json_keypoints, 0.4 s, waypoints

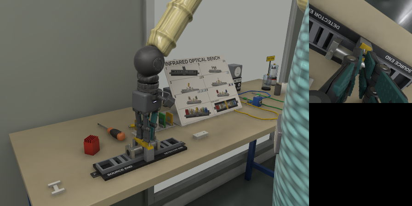R 553 -313 96, 7 -2 -100, 22 98 0, 8. Camera 213 299 433, 43 -85 -32, -89 -45 0
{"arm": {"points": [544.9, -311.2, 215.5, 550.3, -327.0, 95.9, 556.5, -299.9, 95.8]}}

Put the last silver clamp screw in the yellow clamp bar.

{"arm": {"points": [545.1, -310.8, 213.8, 550.8, -325.3, 94.2, 556.3, -300.8, 94.1]}}
